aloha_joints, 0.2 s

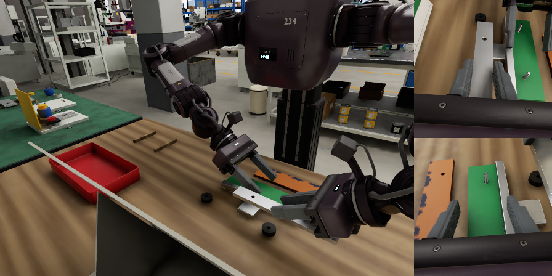R joints 73 28 -98 95 -23 10 -116, 461 144 890, 1 85 -53, 100 -1 0, 63. L joints 95 58 -119 77 -31 60 -138, 549 231 926, 0 -85 -52, -100 0 0, 27. Torso joints 702. Base. Camera 894 366 1240, -67 -60 -43, -65 76 -5
[1.665, 1.014, -2.078, 1.348, -0.543, 1.047, -2.404, 0.25, 1.277, 0.482, -1.706, 1.660, -0.404, 0.169, -2.031, 0.57, 0.702, 0.000, 0.000, 0.000]

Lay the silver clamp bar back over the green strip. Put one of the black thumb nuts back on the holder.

[1.665, 1.015, -2.078, 1.350, -0.543, 1.047, -2.404, 0.11, 1.303, 0.488, -1.696, 1.679, -0.429, 0.162, -2.011, 0.40, 0.702, 0.000, 0.000, 0.000]
